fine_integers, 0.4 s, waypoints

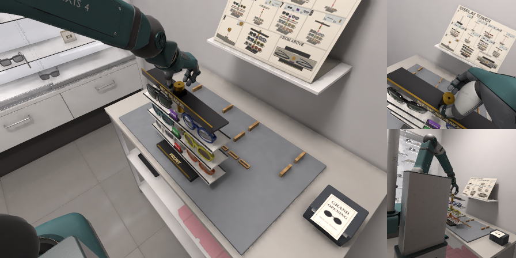R 251 -479 342, 30 -2 -95, -6 -100 0, 39, tips 15 20 125, 21 74 125, 5 74 125. Base. Camera -196 -159 712, 54 -44 -71, -66 -75 -3
25109,-47899,34239,30925,-957,4840,3867,1480,1991,12474,2128,7359,12491,460,7356,12541,0,0,0

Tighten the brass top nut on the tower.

25354,-47835,34139,30739,5932,-215,3909,1503,2003,12484,2051,7382,12491,461,7344,12542,13,0,3
